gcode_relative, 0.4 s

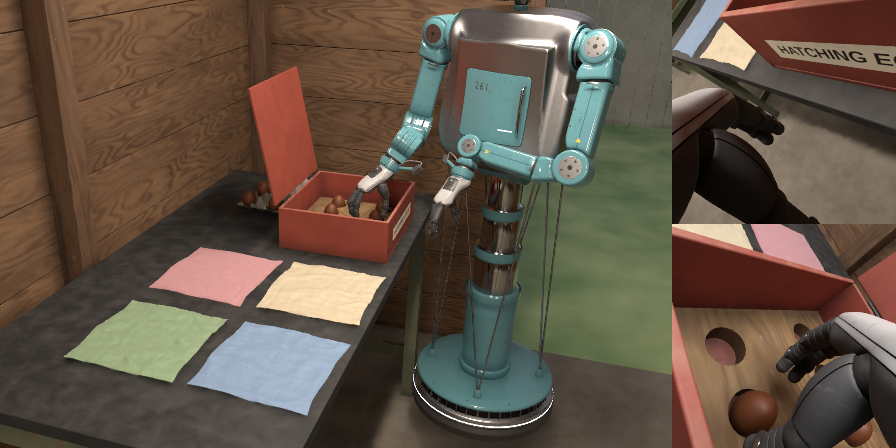R 400 -195 884, 0 0 -100, 87 -50 0, 63, tips 15 8 125, 21 86 126, 5 86 126. L 270 -30 863, -10 0 -99, -99 0 10, 96, tips 15 12 123, 21 -106 124, 4 -106 125. Base. Camera 1791 937 1618, -68 -62 -39, -68 74 1

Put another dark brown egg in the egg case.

T1 G91 G1 X-23.3 Y-38.5 Z47.1 A-0.4 B0.0 C4.7 S63.6
